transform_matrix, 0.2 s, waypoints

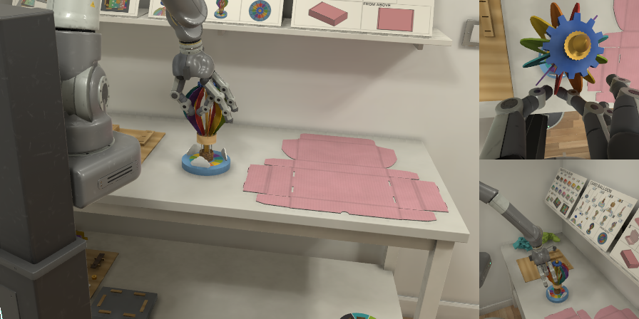R 519 19 205, 20 0 -98, 30 -95 7, 4, tips 0 -24 175, 30 95 176, 0 3 176, -30 94 176. Base. Camera -609 -752 666, 80 45 -41, 51 -86 5
matrix: 0.930 0.305 0.204 0.519 0.312 -0.950 -0.004 0.019 0.193 0.068 -0.979 0.205; gripper: 0.004; thumb: 0.000 -0.024 0.175; index: 0.030 0.095 0.176; middle: 0.000 0.003 0.176; ring: -0.030 0.094 0.176
base: 0.000 0.000 0.000

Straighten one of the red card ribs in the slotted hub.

matrix: 0.930 0.305 0.204 0.520 0.312 -0.950 -0.004 0.018 0.193 0.067 -0.979 0.205; gripper: 0.008; index: 0.030 0.096 0.176; middle: 0.000 0.007 0.179
